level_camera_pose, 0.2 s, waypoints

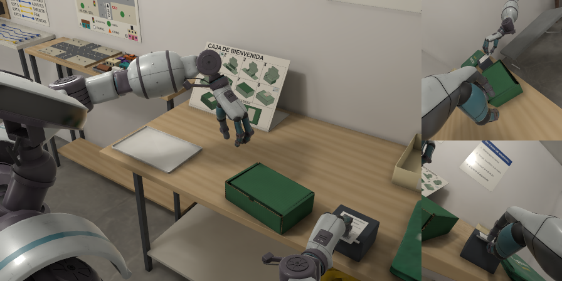R 325 814 839, 50 66 56, 43 -75 51, 2, tips 21 49 152, 29 71 154, 6 72 154. L 64 728 1202, 5 100 5, -69 0 72, 35, tips 21 -31 153, 30 -86 155, 6 -86 154. Base. Camera 898, -1 52 85, 100 1 0
R581704460550566556543425551002t500500500i500500500m500500500 L516682551505600505431500572035t500500500i500500500m500500500 B500500500

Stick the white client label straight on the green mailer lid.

R581700460549567556543425551000t501505498i500493498m500496498 Li500501500
